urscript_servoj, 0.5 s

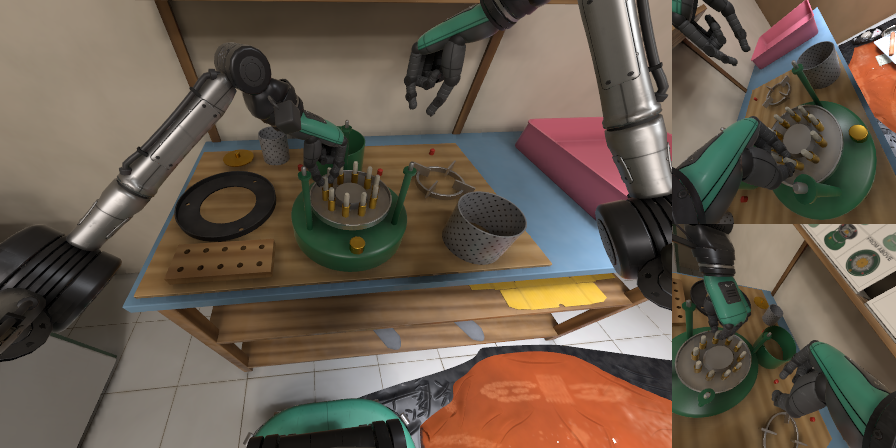R joints 75 39 -27 94 71 -99 -3, 559 -201 276, 0 0 -100, 77 64 0, 9, tips 15 30 124, 15 64 126, 7 44 74, -10 40 66, -22 39 59. L joints 70 19 -47 93 69 -84 -10, 522 -29 155, -2 -1 -100, -38 92 0, 0, tips 15 -36 124, 16 -56 125, 7 -45 63, -10 -43 56, -22 -42 51. Torso joints 220. Base. Head -6 40. Camera 149 -6 447, 65 -8 -75, -10 -100 2
servoj([1.3052, 0.6836, -0.4769, 1.6432, 1.2377, -1.7224, -0.0526]) # right
rq_move(230) # right
set_thumb([0.015, 0.030, 0.124]) # right
set_index([0.015, 0.064, 0.126]) # right
set_middle([0.007, 0.044, 0.074]) # right
set_ring([-0.010, 0.040, 0.066]) # right
set_little([-0.022, 0.039, 0.059]) # right
servoj([1.2288, 0.3373, -0.8290, 1.6190, 1.2011, -1.4666, -0.1761]) # left
rq_move(255) # left
set_thumb([0.015, -0.036, 0.124]) # left
set_index([0.016, -0.056, 0.125]) # left
set_middle([0.007, -0.045, 0.063]) # left
set_ring([-0.010, -0.043, 0.056]) # left
set_little([-0.022, -0.042, 0.051]) # left
set_torso([0.220])
set_base([0.000, 0.000, 0.0000])
set_head([-0.0995, 0.6985])

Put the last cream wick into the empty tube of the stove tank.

rq_move(231) # right
set_thumb([0.015, 0.029, 0.124]) # right
set_middle([0.006, 0.043, 0.074]) # right
set_little([-0.021, 0.039, 0.060]) # right
rq_move(242) # left
set_thumb([0.015, -0.032, 0.124]) # left
set_index([0.016, -0.059, 0.125]) # left
set_little([-0.021, -0.042, 0.051]) # left
set_base([0.000, 0.000, -0.0002])
set_head([-0.1007, 0.6968])
